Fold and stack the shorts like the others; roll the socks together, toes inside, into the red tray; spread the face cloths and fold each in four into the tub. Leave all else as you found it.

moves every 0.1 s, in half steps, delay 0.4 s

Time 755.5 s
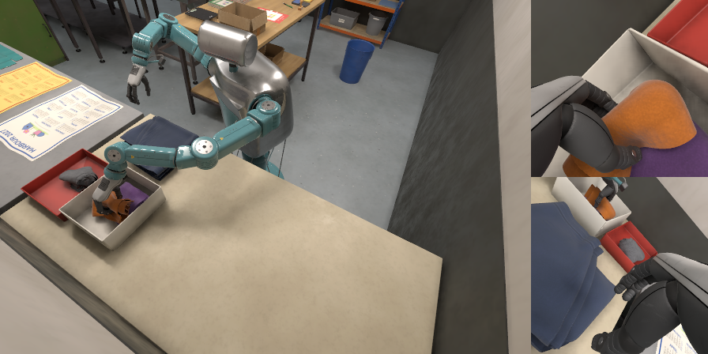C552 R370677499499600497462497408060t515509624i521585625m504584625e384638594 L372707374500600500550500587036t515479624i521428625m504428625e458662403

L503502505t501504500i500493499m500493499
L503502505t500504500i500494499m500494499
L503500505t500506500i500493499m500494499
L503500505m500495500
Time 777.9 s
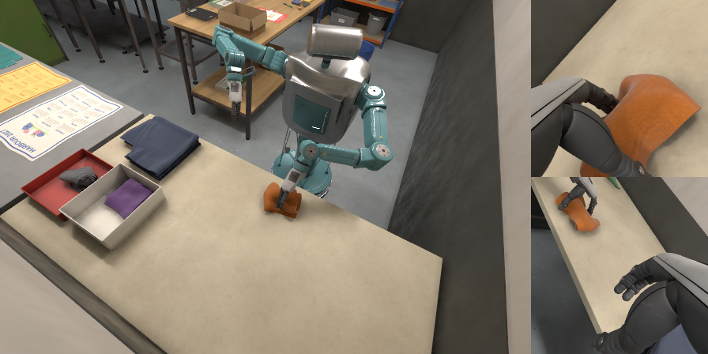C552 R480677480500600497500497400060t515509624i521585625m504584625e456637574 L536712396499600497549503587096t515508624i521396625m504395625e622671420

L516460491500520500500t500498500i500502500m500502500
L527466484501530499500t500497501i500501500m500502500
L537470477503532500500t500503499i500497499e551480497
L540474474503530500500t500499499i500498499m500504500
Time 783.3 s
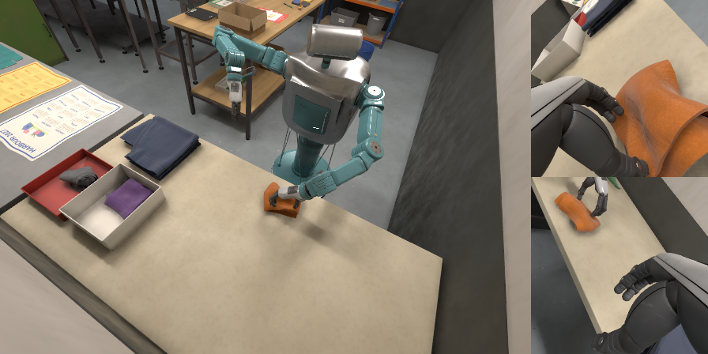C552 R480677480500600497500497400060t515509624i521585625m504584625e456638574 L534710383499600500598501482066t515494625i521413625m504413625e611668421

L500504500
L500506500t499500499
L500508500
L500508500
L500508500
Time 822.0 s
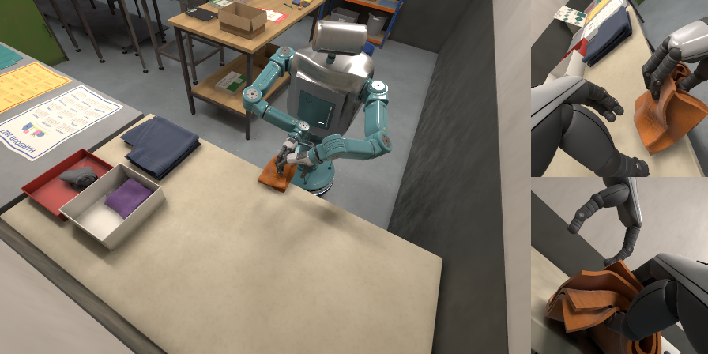C552 R529700430460564435467423445011t516537623i521564625m504563625e493676511 L543688407495600500599505485067t515494625i521412625m504412625e627668431

R453452511505504497500e466470523 L558476492499472504500t500499500i500501500m500501500
R450454512505504497500m500494498e465470528 L556476494498468506500t500497500i500503500m500502500
R448456513504504498500e466472529 L555476495498466509500t500501500i500501500m500500501
R447458512503504497500e465474530 L555478498498468509500t500500499i501500500m500501500
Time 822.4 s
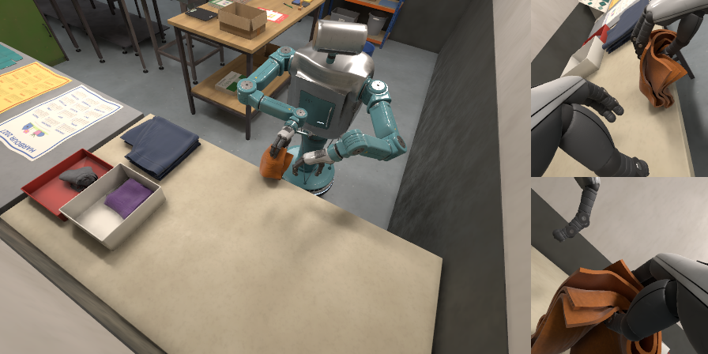C552 R523690433460569439462427443011t515537623i521564625m504563625e489670513 L554683405492600499600508501066t515494625i521412625m504413625e638668431

R445460510503504497500t502519493e466476532 L554480500498468506500t500501500i501500500
R443462511505504497500i499484495e469476534 L554478500496466507500t500499500i500499500
R443462513e470476537 L555480501498466509500i500501500
R443466513503502497500t502520492 L555480504498468509500m500501500
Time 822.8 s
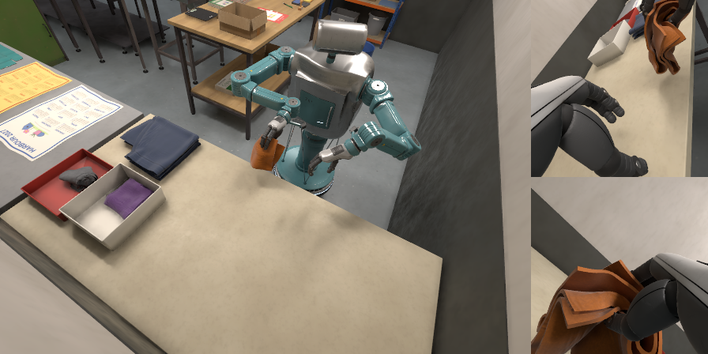C552 R510679436460572443459430441011t515537623i522564625m504563625e480662520 L568677404486599495595515527063t515492625i521415625m504414626e656668434

R441470512504504496500m500493497 L554482505498468506500m500500501
R438472512505504497500i498484494 L550482504498470506500t500496500i500503500m500502500
R437474514504504498500 L544486504498474506500t500499500i499500500m500501500
R436480512m500494498e477486544 L531490504499482504500
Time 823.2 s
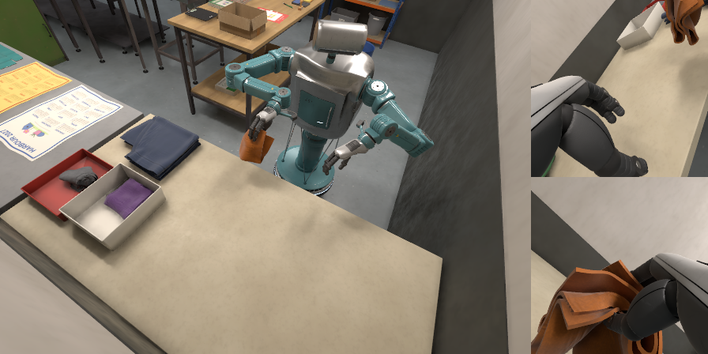C552 R500672438460574445457433440011t515537623i522563625m504562625e474658526 L578673404483598489586520546062t515492625i521415625m504415625e666666437

R434482511501502499500 L519494503500490503500i500499500
R433484513501502499500
R434486514501502499500 L503500500500498500500
R434486511501502499500
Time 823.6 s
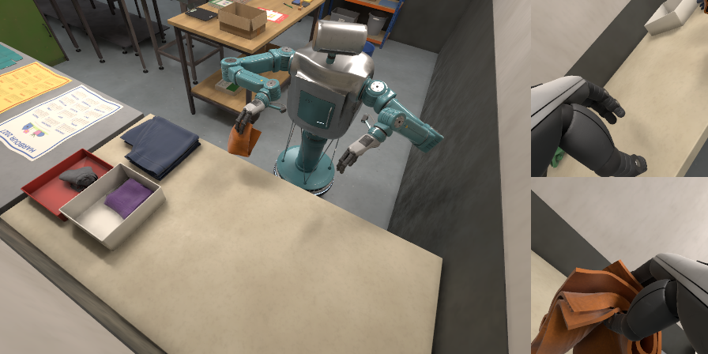C552 R487666441461576449454435439011t515537623i521563625m504562624e469656534 L588670404481597483574525562059t515490625i521416625m504416625e677664442

R434486511 L500500500
R433488513500502500500e489492533
R433490513e491490532
R434490511501502499500
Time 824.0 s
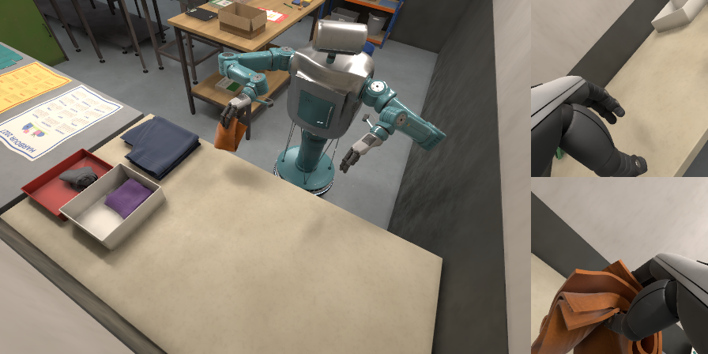C552 R473663443461577450452437439011t514537623i521563625m504562625e465654543 L589669404481597483571526565060t515490625i521416625m504416625e679663444

R434492511501502499500
R431492511
R433494510500502500500
R440496511
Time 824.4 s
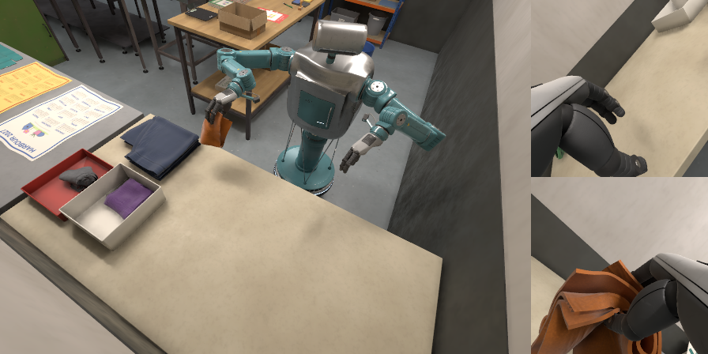C552 R458661446461578451451437440011t514537623i521563625m504562625e462653551 L589669404481597483571526565060t515490625i521416625m504416625e679663444

R450498509501502499500
R463500505
R477500501
R490500502
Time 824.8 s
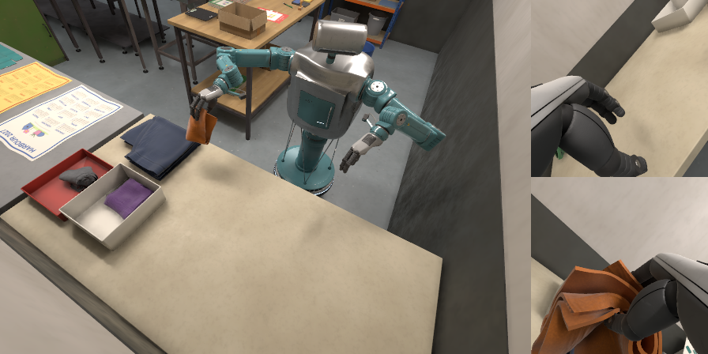C552 R443659448461578452450438440011t514537623i521563625m504562625e461653557 L589669404481597483571526565060t515490625i521416625m504416625e679663444

hold
hold
hold
hold
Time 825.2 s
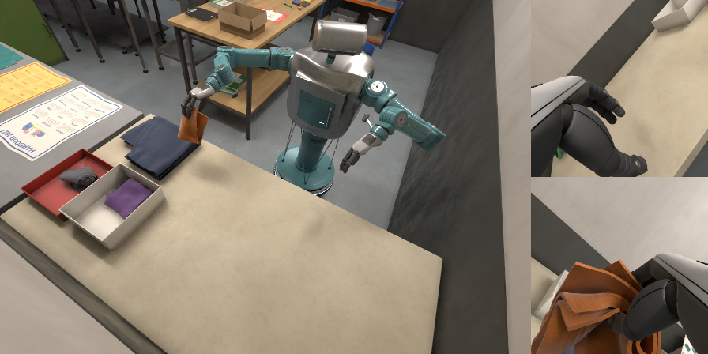C552 R437659449461579453449438440011t514537623i521563625m504562625e461653558 L589669404481597483571526565060t515490625i521416625m504416625e679663444

hold
hold
hold
hold
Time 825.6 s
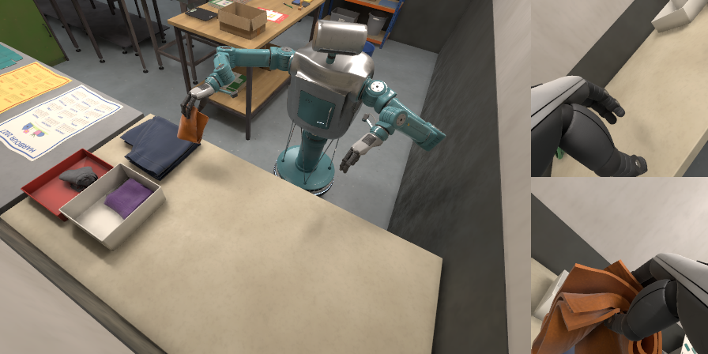C552 R437659449461579453449438440011t514537623i521563625m504562625e461653558 L589669404481597483571526565060t515490625i521416625m504416625e679663444

hold
hold
hold
hold
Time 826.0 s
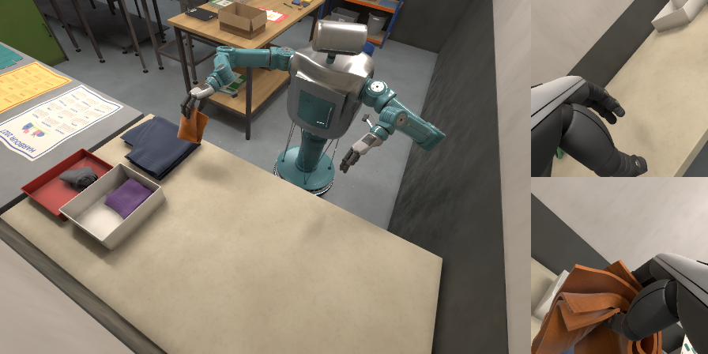C552 R437659449461579453449438440011t514537623i521563625m504562625e461653558 L589669405481597483571526565060t515490625i521416625m504416625e679663444

hold
hold
hold
hold
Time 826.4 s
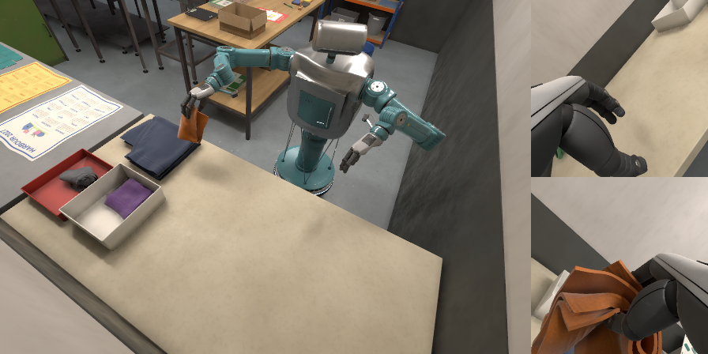C552 R437659449461579453449438440011t514537623i521563625m504562625e461653558 L589669405481597483571526565060t515490625i521416625m504416625e679663444

hold
B501500500
B505497501
R499500499 B512493503
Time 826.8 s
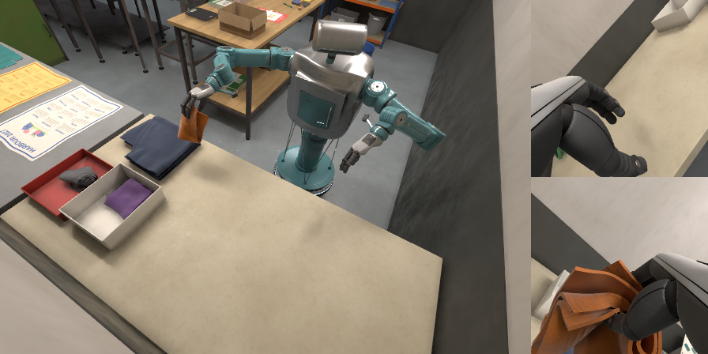C552 R437659449461579453449438440011t514537623i521563625m504562625e461653558 L589669404481597483571526565060t515490625i521416625m504416625e679663444

B520488506
B528484508
B536479510
B542476511
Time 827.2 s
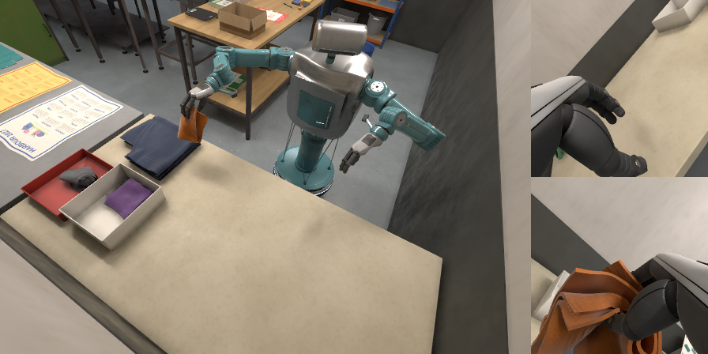C552 R436659448461579452450438440011t514537623i521563625m504562625e460653558 L589669404481597482571526565060t515490625i521416625m504416625e678663443

B547473513
B551471514
B555469515
B558467516
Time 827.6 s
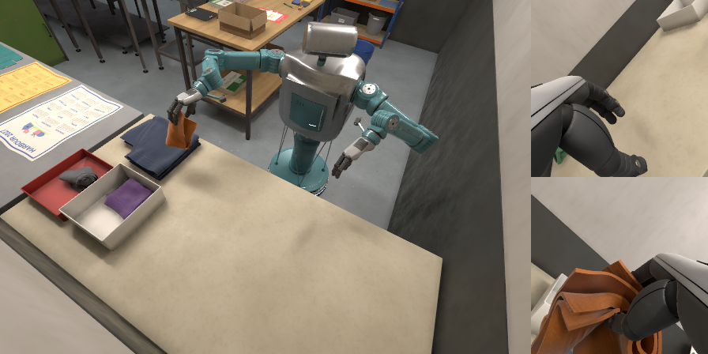C552 R425659437462579451451438438011t514537623i521563625m504562625e448653548 L579669396481597482570526567060t515490625i521416625m504416625e669663439

B559466516
B558466516
B557467516
B556469516
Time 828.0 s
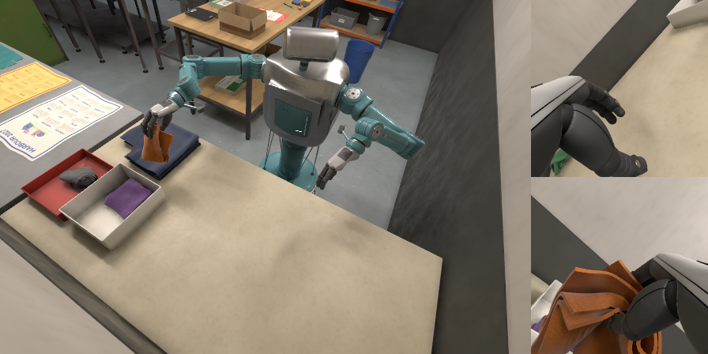C552 R407659417464579450454438436011t515537623i520563625m504562625e426653530 L563669383482597481567526570060t515490625i521416625m504416625e652663430

B553471515
B548473513
B542475511
B536479510
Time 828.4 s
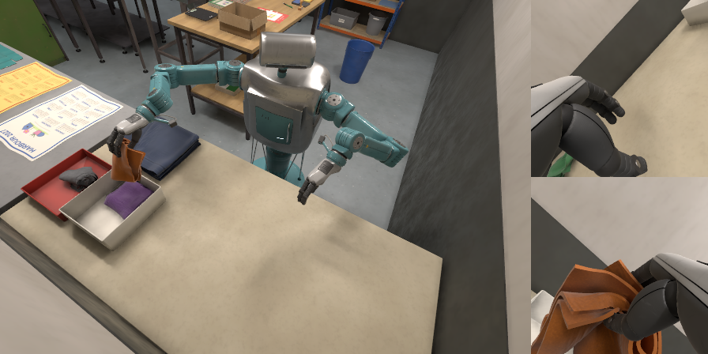C552 R388659393467579448457438434011t515536623i520563625m504562624e401653507 L545669367483597480563526573060t515490625i521416625m504416625e632663418

B529483508
B522487506
B514491504
B507496502
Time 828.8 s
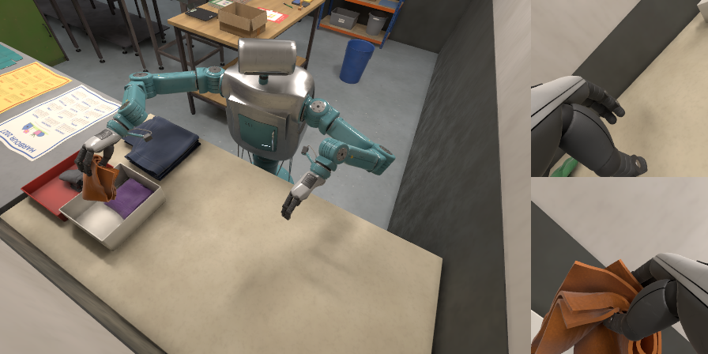C552 R373659372469579447460438432011t515536623i520563625m504562624e379653483 L531669353484597480560526576060t515490625i521416625m504416625e613663406

hold
hold
hold
hold
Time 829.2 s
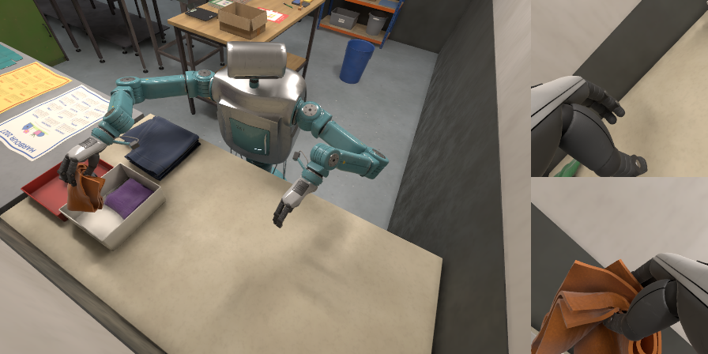C552 R368659365470579446461438432011t515536623i520563625m504561624e373653477 L526669348484597479559526577060t515490625i521416625m504416625e608663403

hold
hold
hold
hold
